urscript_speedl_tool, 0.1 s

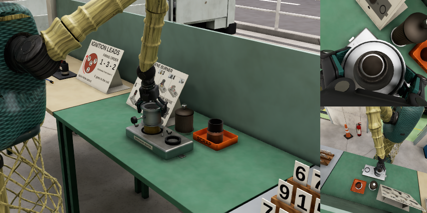R -40 762 1824, 11 96 25, 92 0 -39, 109. Base. Camera 909, 0 37 93, 100 0 0

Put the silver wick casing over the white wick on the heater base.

speedl(in_tool([-0.019, 0.002, 0.063, 0.00, 0.00, 0.00]), a=5)
rq_move(29)
set_base([0.000, 0.000, 0.00])
